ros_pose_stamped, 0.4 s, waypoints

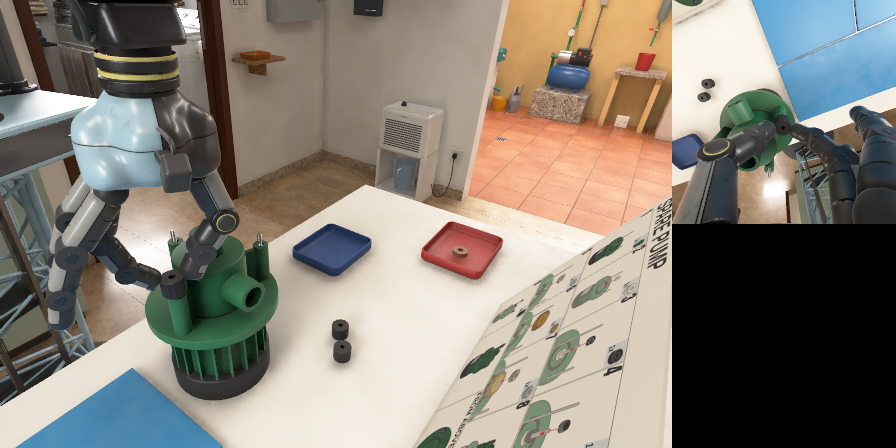R 624 -147 210, -4 -3 -100, -64 -76 5, 17, tips 0 -23 176, 30 94 176, 0 18 177, -30 94 176. Base. Camera 897 -412 467, -29 81 -51, 94 35 3
pose: {position: {x: 0.6240, y: -0.1465, z: 0.2100}, orientation: {x: 0.939, y: -0.343, z: -0.011, w: 0.021}}
gripper: {position: 0.0175}
thumb: {thumb_x: 0.0000, thumb_y: -0.0231, thumb_z: 0.1758}
index: {index_x: 0.0303, index_y: 0.0941, index_z: 0.1759}
middle: {middle_x: 0.0000, middle_y: 0.0176, middle_z: 0.1771}
ring: {ring_x: -0.0303, ring_y: 0.0941, ring_z: 0.1759}
base: {forward: 0.0000, left: 0.0000, turn_left: 0.000}

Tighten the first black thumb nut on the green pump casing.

pose: {position: {x: 0.6244, y: -0.1473, z: 0.2095}, orientation: {x: 0.836, y: -0.548, z: -0.013, w: 0.019}}
gripper: {position: 0.0016}
thumb: {thumb_x: 0.0000, thumb_y: -0.0118, thumb_z: 0.1719}
index: {index_x: 0.0303, index_y: 0.0942, index_z: 0.1759}
middle: {middle_x: 0.0000, middle_y: 0.0035, middle_z: 0.1717}
ring: {ring_x: -0.0303, ring_y: 0.0942, ring_z: 0.1758}
base: {forward: 0.0000, left: -0.0001, turn_left: 0.000}
